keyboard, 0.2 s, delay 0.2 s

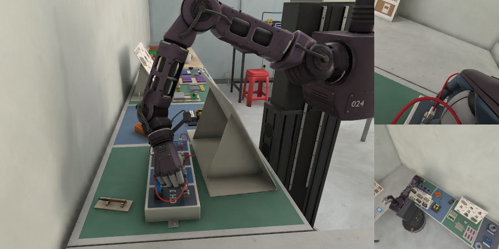R -6 395 511, 39 92 -3, 3 -4 -100, 11, tips 13 22 104, 12 56 105, 6 37 62, -8 34 55, -18 33 50. Base. Camera 460, 0 41 91, 100 0 0

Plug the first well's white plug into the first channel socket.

> x11 thumb 0 3 0 index 0 -4 0
